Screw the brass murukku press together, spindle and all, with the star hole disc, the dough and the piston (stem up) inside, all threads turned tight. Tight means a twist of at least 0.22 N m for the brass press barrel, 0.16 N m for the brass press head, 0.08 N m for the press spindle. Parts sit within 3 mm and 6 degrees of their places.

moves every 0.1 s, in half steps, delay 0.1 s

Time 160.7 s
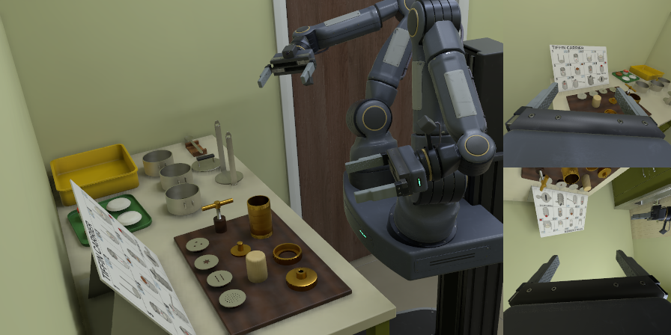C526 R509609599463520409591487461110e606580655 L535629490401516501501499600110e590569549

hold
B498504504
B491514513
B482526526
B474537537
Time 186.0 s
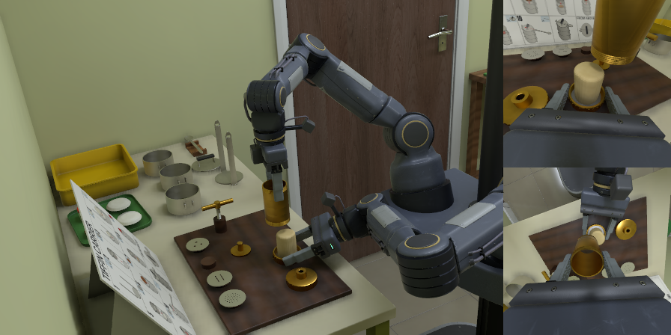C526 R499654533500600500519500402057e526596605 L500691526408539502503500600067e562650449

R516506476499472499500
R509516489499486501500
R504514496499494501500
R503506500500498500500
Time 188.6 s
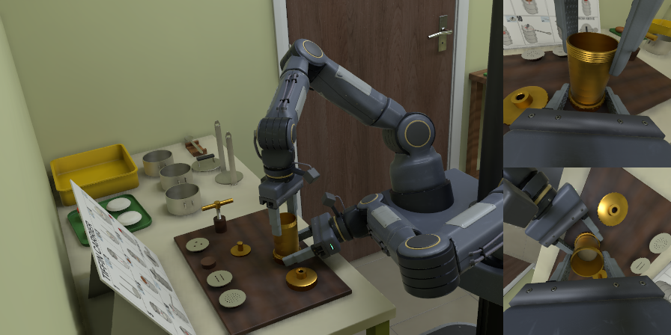C526 R502673526500600500434500425057e524597599 L500691526408538502503500600067e562651449

R501502501500606500500e513484487
R501502501500606500500
R501502501500608500500
R501502501500606500500
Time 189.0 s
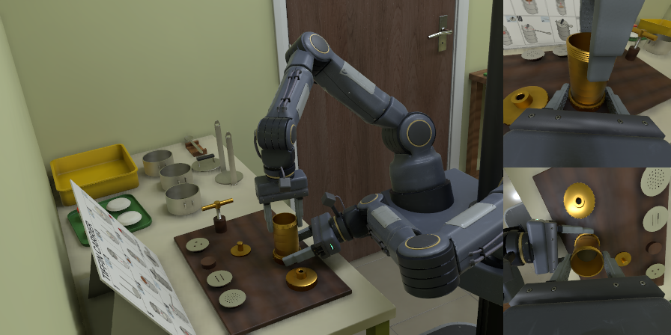C526 R502673526500600500400500492057e527593597 L500691526408538502503500600067e562651449

R503502500500608500500
R503502500500606500500
R503502500500608500500e511488486
R503502500500606500500
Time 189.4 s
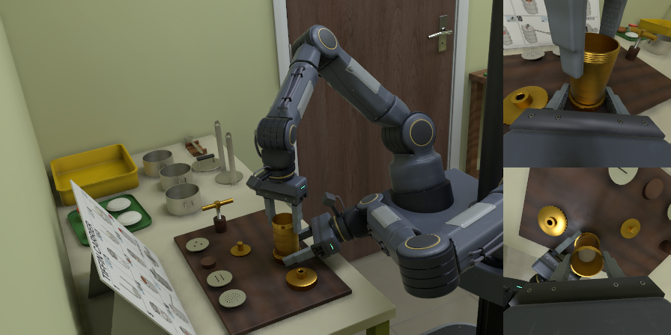C526 R502673526500600500424500565057e532588594 L500691526408538502503500600067e562651449

R503502500500606500500
R503502500500606500500
R503502500500608500500
R503502500500604500500
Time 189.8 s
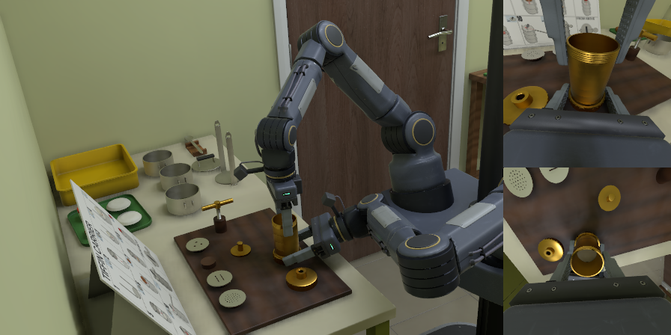C526 R502673526500600500491500600057e535585591 L500691526408538502503500600067e562651449

R503502500500606500500e513492484
R503502500500606500500
R503502500500608500500
R503502500500606500500
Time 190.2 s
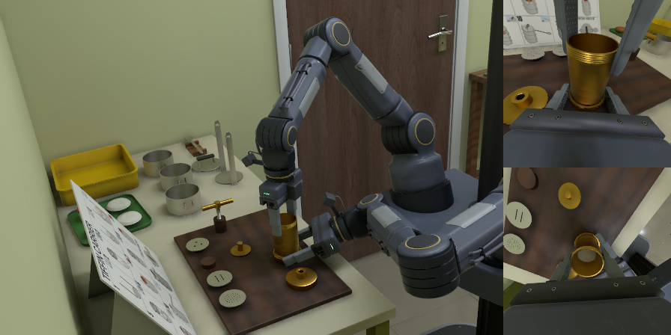C526 R502674526500600500564500577057e539583588 L500691526408538502503500600067e562651449

R503502500500602500500
R503502500500586500500
R503502500500562500500
R503502500500532500500
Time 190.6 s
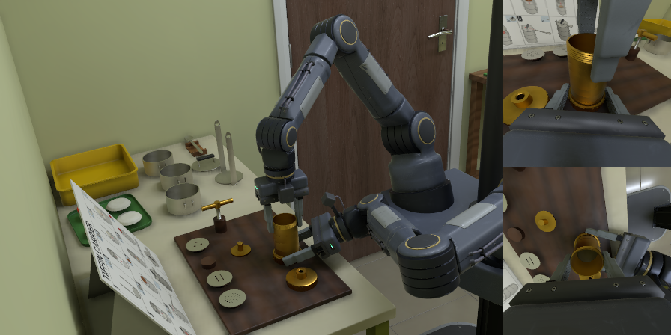C526 R502674526500600500598500521057e542580584 L500691526408538502503500600067e562651449

R501502499500512500500
hold
hold
R501502499500500500510
R501500499500494500500
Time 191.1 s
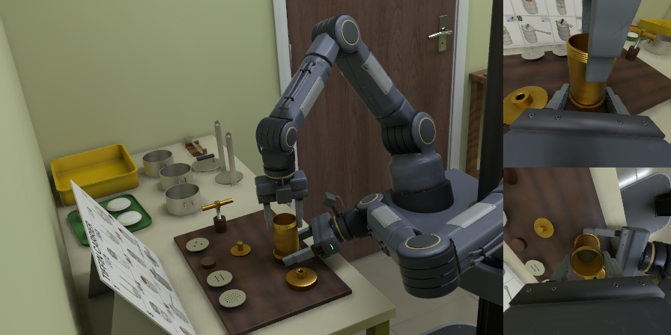C526 R502674526500600500599500511057e543580583 L500691526408538502503500600067e562651449

R503500497500470500500e489506508
R503500500500442500500
R503500503500416500500
R503498500500398500500
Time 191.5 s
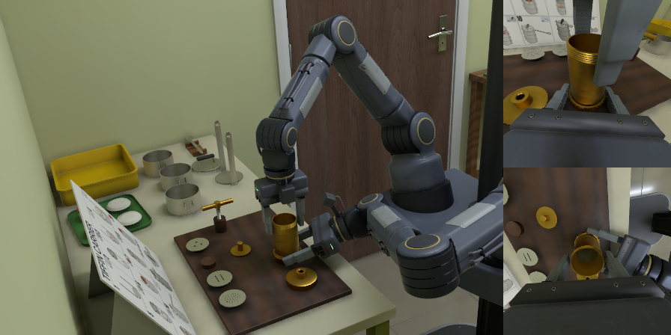C526 R502674526500600500594500533067e541581585 L500691526408538502503500600067e562651449

R503498500500388500500
R503500500500388500500
R501500501500388500500
R500498500500388500500e476518518
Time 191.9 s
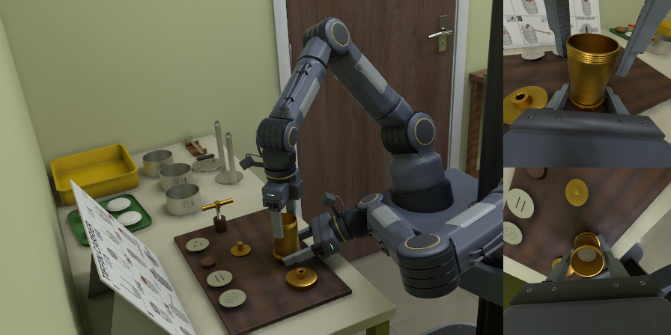C526 R502674526500600500534500594067e538583588 L500691526408538502503500600067e562651449

R500498500500388500500
R503500500500388500500
R503500500500388500500
R503498500500388500500
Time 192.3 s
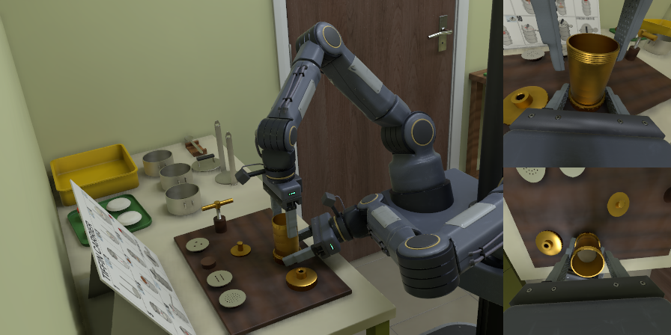C526 R502674526500600500454500589067e534586592 L500691526408538502503500600067e562651449

R501498501500386500500e476522515
R501498501500388500500
R501500501500390500500
R501500499500388500500
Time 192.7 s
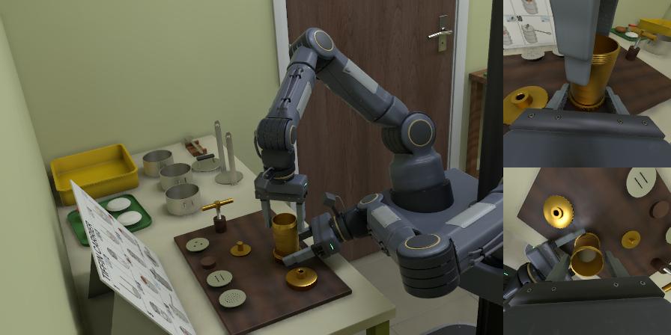C526 R502674526500600500403500525067e530590595 L500691526408538502503500600067e562651449

R503500500501386501500e477526511
R503498500500388500500
R503498500500388500500
R500500500500388500500
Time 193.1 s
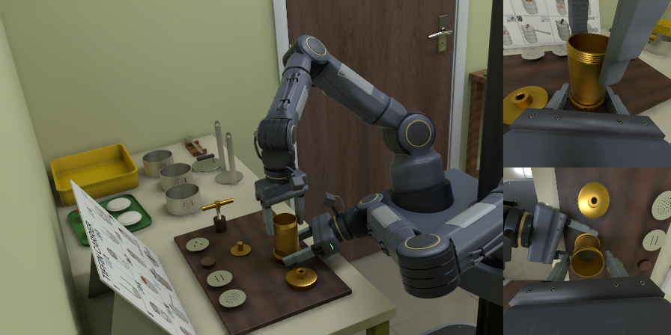C526 R502674526500600500416500445067e526595598 L500691526408538502503500600067e562651449

R501500501500388500500
R503498500500388500500e479530513
R503498500500388500500
R501500501500392500480
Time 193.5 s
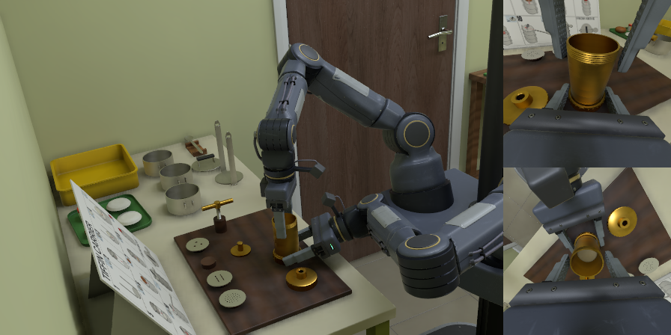C526 R502674526500600500485500401067e522600600 L500691526408538502503500600067e562651449

R503500500499416501500
R503500500499440501500
R501498499500470500500
hold
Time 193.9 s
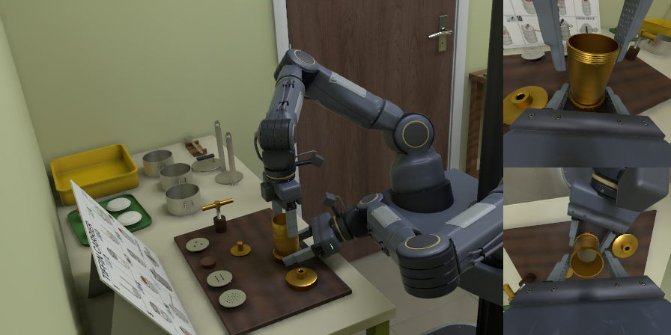C526 R502674526500600500539500408058e519604602 L500691526408538502503500600067e562651449

hold
hold
hold
R501498499500530500500e500498497
R501498499500562500500
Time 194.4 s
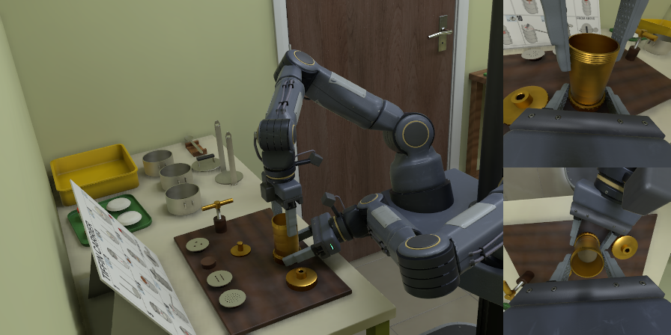C526 R502674526500600500539500408057e519604602 L500691526408539502503500600067e562651449

R501498499500590500500
R501498499500604500500
R501498499500614500500e516478490
R501498499500612500500
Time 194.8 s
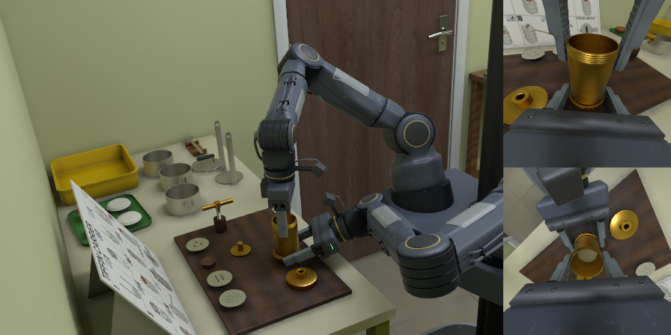C526 R502674526500600500472500404057e522600600 L500691526408539502503500600067e562651449

R500498500500612500500
R501498501500612500500
R501498501500612500500e514482489
R503498500500612500500
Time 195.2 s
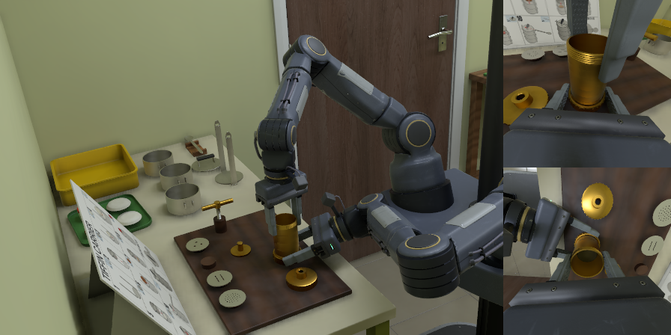C526 R502674526500600500415500447057e526595598 L500691526408539502503500600067e562651449

R503498500500612500500
R503498500500610500500
R503498500500614500500
R503498500500612500500e516486487
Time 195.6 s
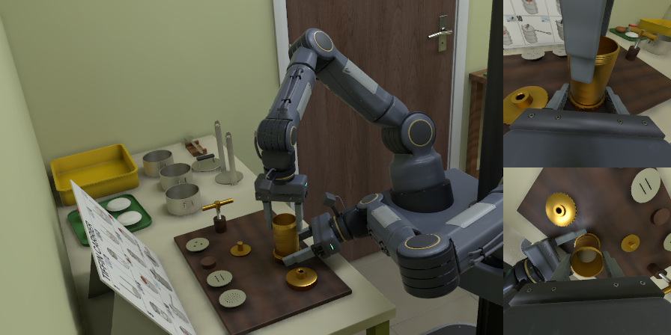C526 R502674526500600500407500536057e530590595 L500691526408538502503500600067e562651449

R503498500500614500500
R503498500500610500500
R503498500500612500500
R503498500500614500500
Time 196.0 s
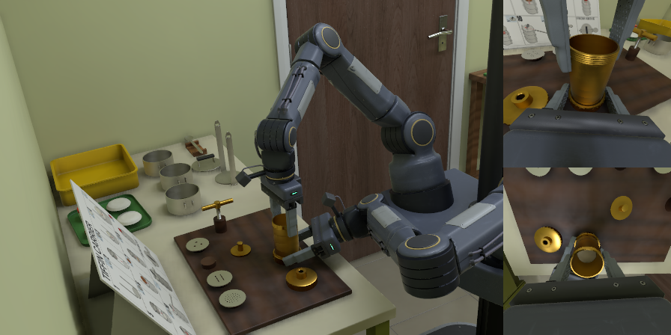C526 R502674526500600500464500593057e534587592 L500691526408538502503500600067e562651449

R503498500500612500500e514488486
R504498499500612500500
R504498499500614500500
R504498499500614500500
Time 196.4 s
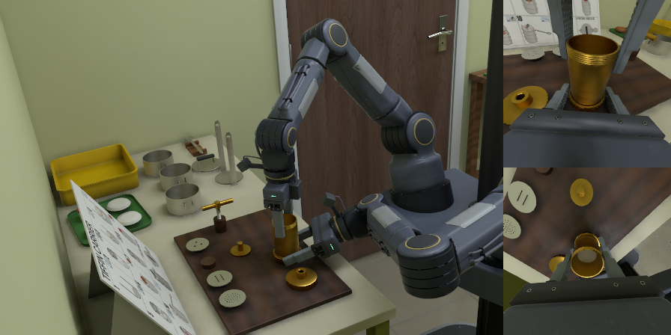C526 R502674526500600500535500594057e537584588 L500691526408538503503500600067e562651449

R504498499500610500500
R504498499500606500510e511492486
R503498497500586500500
R501498499500560500500
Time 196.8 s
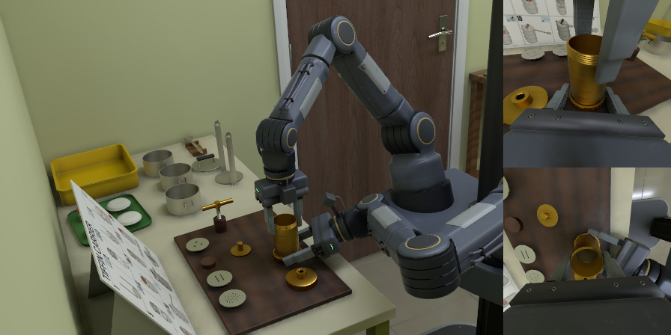C526 R502674526500600500595500531057e541581585 L500691526408538503503500600067e562651449

R503498500500530500500
hold
R501500501
R501500501500500500500
hold
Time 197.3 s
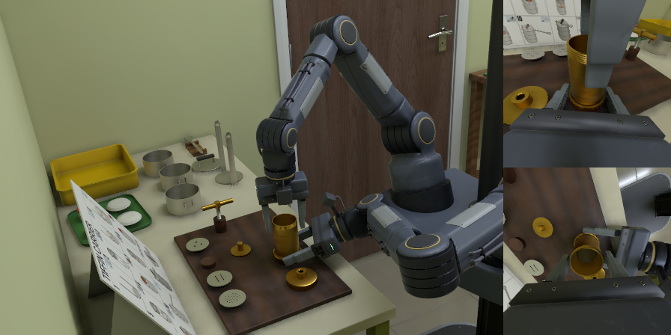C526 R502674526500600500599500511067e542580583 L500691526408538502503500600067e562650449

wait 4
R500500503
hold
hold
R501498499
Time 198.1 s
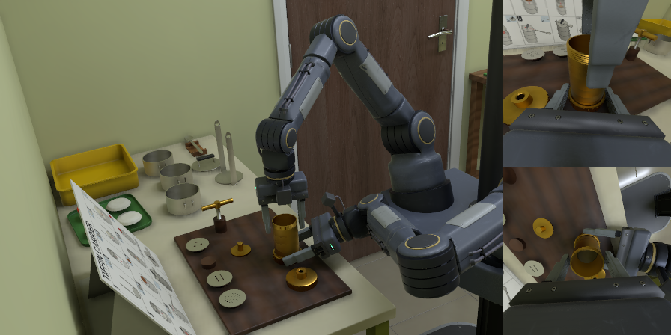C526 R502674526500600500599500511067e542580584 L500691526408538502503500600067e562650449

R501498499500496500500
R503498500500470500500
R501498501500442500500
R501498501499416501500
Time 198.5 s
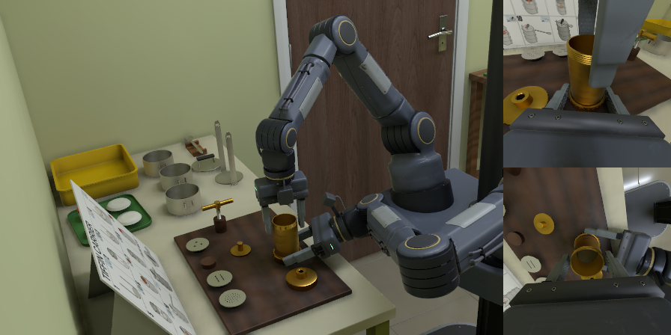C526 R502674526500600500597500526067e542580584 L500691526408538502503500600067e562650449

R501500501500396500500
R503500500500388500500
R503498500500388500500e477518520
R501498501500390500500
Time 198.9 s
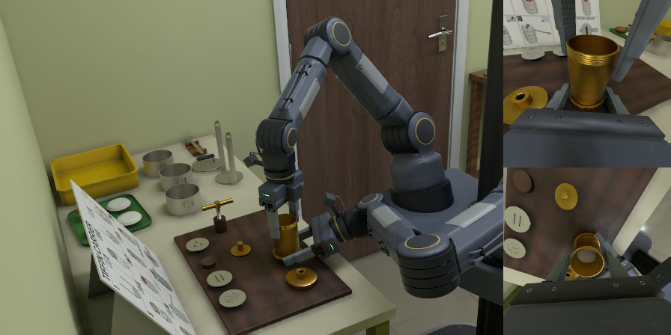C526 R502674526500600500552500585067e539582587 L500691526408538502503500600067e562650449

R500498500500388500500
R501498499500386500500
R501500501500388500500
R501500501500386500500
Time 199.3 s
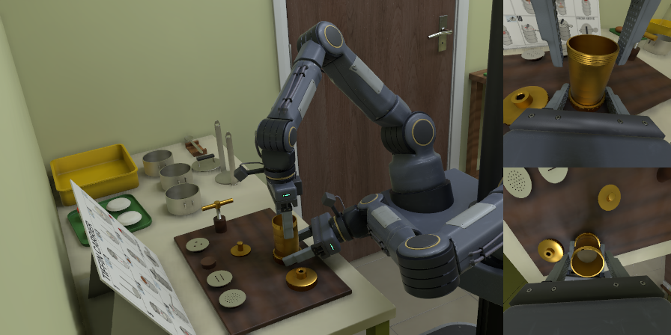C526 R502674526500600500473500596067e535585591 L500691526408538502503500600067e562651449

R503500500500388500500e477520517
R503498500500388500500
R501498501500388500500
R501498501500388500500
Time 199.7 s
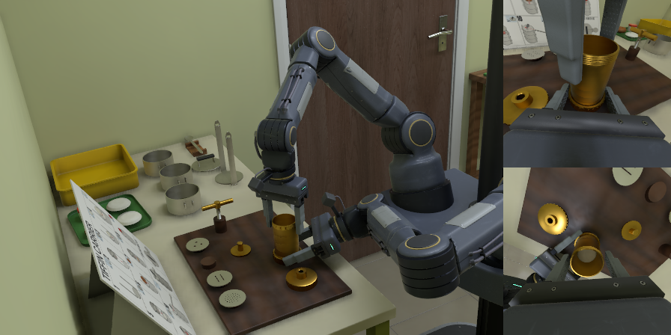C526 R502674526500600500416500554067e531589594 L500691526408539502503500600067e562651449

R503500500500386500500e477524514
R503500500500388500500
R500500500500388500500
R500498500500388500500
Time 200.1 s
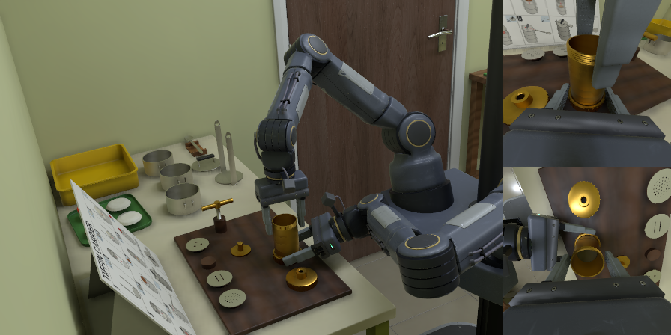C526 R502674526500600500407500463067e527594597 L500691526408538502503500600067e562651449

R503498500500390500500e479526513
R503500500499388501500
R501500501499386501500
R501498501500388500500
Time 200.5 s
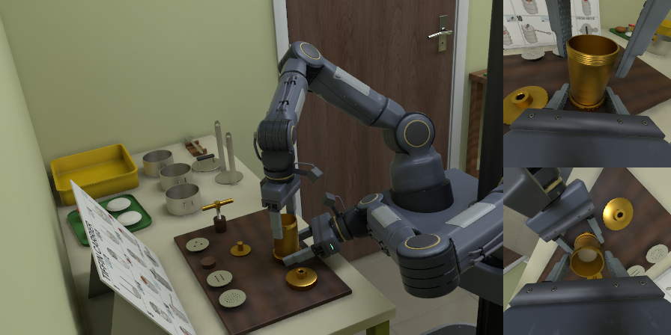C526 R502674526500600500465500407067e523599600 L500691526408539502503500600067e562650449

R503498500500394500480e482530507
R501500499500414500500
R501500501500442500500
R503498500500470500500
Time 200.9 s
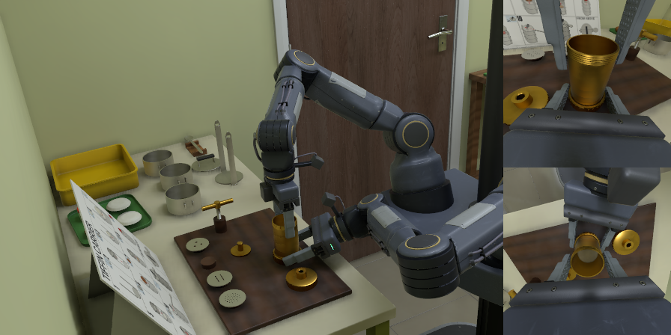C526 R502674526500600500527500404062e519604602 L500691526408538502503500600067e562651449

R501498501500490500500
hold
hold
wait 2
R503498500500530500500
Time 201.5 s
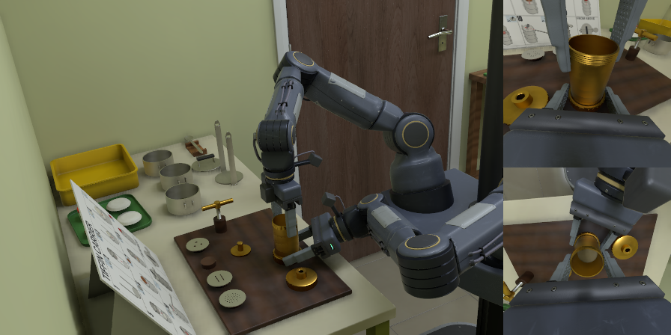C526 R502674526500600500541500409057e519605602 L500691526408538502503500600067e562651449

R503498500500562500500
R503498500500588500500e510482493
R503498500501602501500
R503498500501612501500
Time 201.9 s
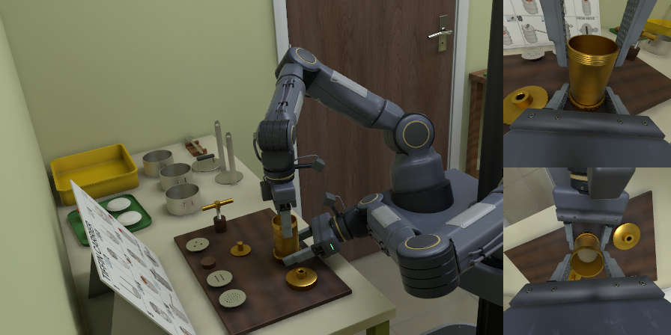C526 R502674526500600500503500400057e520602601 L500691526408538502503500600067e562651449

R503498500500612500500e517478489
R501498501500614500500
R503498500500614500500
R503498500500614500500
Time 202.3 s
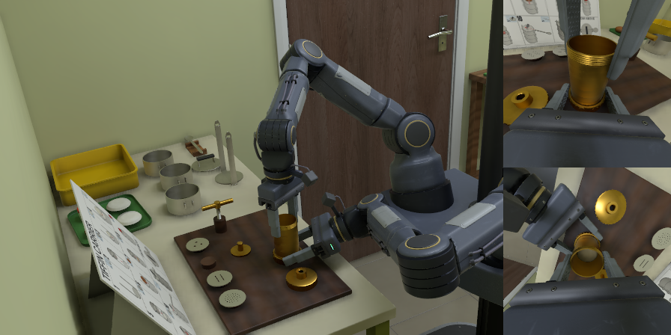C526 R502674526500600500429500430057e524597599 L500691526408538502503500600067e562651449

R503498500500614500500e514482486
R503498500500612500500
R501498499500614500500
R501498499501614499500
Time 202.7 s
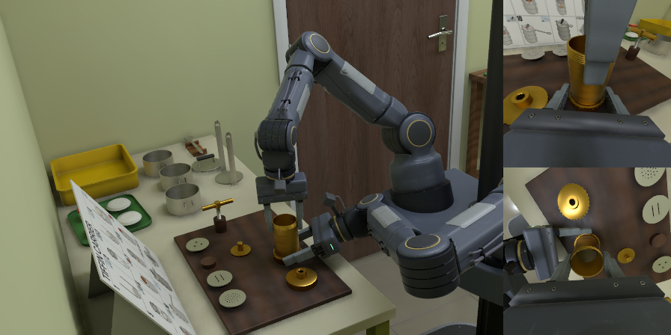C526 R502674526500600500400500505057e528592596 L500691526408538502503500600067e562651449

R500498500500614500500
R501498501500614500500e514486486
R501498501500610500500
R500498500500614500500
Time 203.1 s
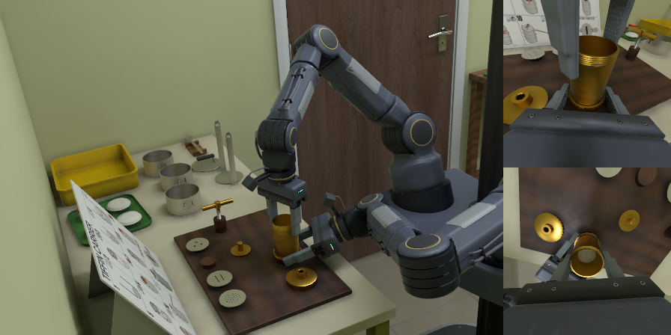C526 R502675526500600500437500578057e532588593 L500691526408539502503500600067e562651449

R500498500500614500500
R500498500500612500500
R501498501500610500500
R501498501500614500500e514490486
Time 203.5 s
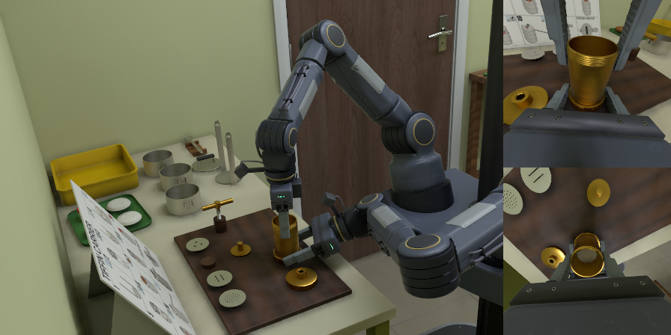C526 R502675526500600500515500599057e536584589 L500691526408539502503500600067e562651449

R501498501500614500500
R501498501500612500500
R501498501500606500510
R501498501500588500500
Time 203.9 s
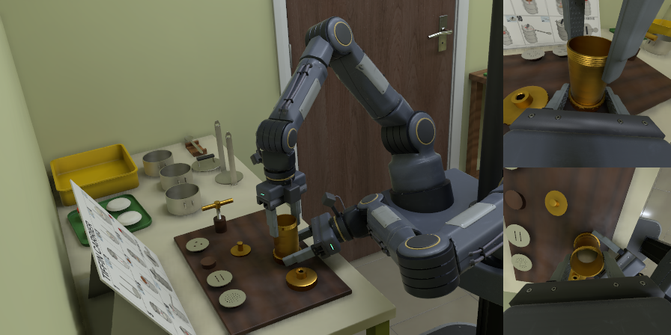C526 R502675526500600500583500556057e540582585 L500691526408538502503500600067e562651449

R501498501500560500500
R501498501500530500500
hold
hold
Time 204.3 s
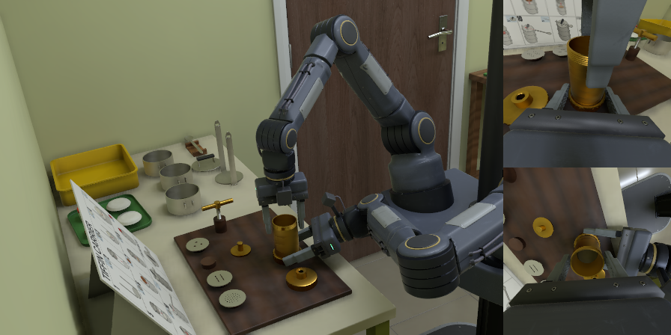C526 R502675526500600500599500512065e543580583 L500691526408538502503500600067e562651449

hold
hold
R503498500500470500500
R503498500500438500500e484510513
R501500501500414500500
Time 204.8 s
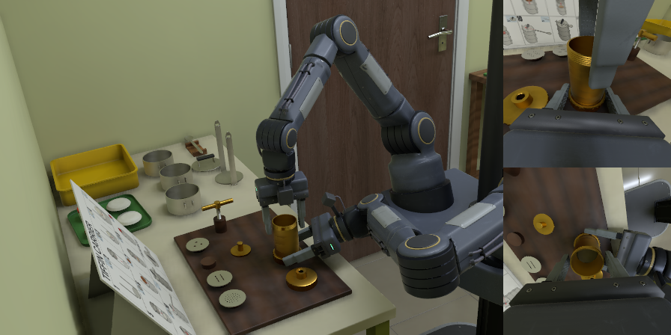C526 R502674526500600500597500526067e542580583 L500691526408538502503500600067e562651449

R500500500500398500500
R501498501500388500500
R501498501500388500500
R503500500500388500500e477516520
